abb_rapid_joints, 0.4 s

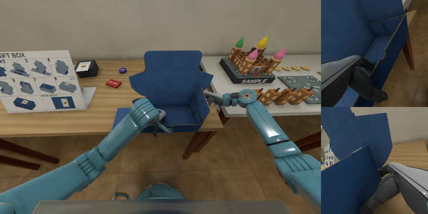R joints 34 35 -18 84 94 -66 8, 525 -174 856, -30 80 -51, 95 31 -8, 93, tips 13 -7 124, 21 101 125, 4 100 125. L joints 35 5 -47 117 9 -106 32, 415 11 824, -15 7 -99, -93 34 16, 76, tips 15 -5 125, 21 -101 124, 4 -92 125. Torso joints 252. Base. Head 0 52. Camera 164 0 1300, 62 0 -78, 0 -100 0
T_ROB_R: MoveAbsJ [34.4,35.0,-18.1,83.6,94.4,-65.9,8.0], vmax, fine, tool0;
T_ROB_R: g_MoveTo 92.5;
T_ROB_R: Set_thumb [13.4,-6.9,124.5];
T_ROB_R: Set_index [20.7,101.2,125.2];
T_ROB_R: Set_middle [4.0,100.1,125.3];
T_ROB_L: MoveAbsJ [35.2,5.4,-47.4,116.7,9.0,-105.5,32.3], vmax, fine, tool0;
T_ROB_L: g_MoveTo 76.3;
T_ROB_L: Set_thumb [15.5,-5.2,124.8];
T_ROB_L: Set_index [21.0,-100.6,124.4];
T_ROB_L: Set_middle [3.6,-92.5,124.7];
Set_torso [252.0];
Set_base [0.0,0.0,0.0];
Set_head [0.1,51.6];

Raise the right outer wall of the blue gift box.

T_ROB_R: MoveAbsJ [35.6,35.0,-18.8,82.7,94.6,-67.2,11.9], vmax, fine, tool0;
T_ROB_R: g_MoveTo 91.9;
T_ROB_R: Set_thumb [15.4,-6.8,124.5];
T_ROB_R: Set_index [21.2,100.0,125.2];
T_ROB_R: Set_middle [4.0,101.3,125.2];
T_ROB_L: MoveAbsJ [35.4,4.9,-47.0,113.2,10.8,-107.2,31.6], vmax, fine, tool0;
T_ROB_L: g_MoveTo 72.6;
T_ROB_L: Set_thumb [15.5,-5.5,124.7];
T_ROB_L: Set_index [21.1,-92.8,125.9];
T_ROB_L: Set_middle [4.6,-91.7,124.7];
Set_torso [251.2];
Set_base [-0.2,0.1,0.0];
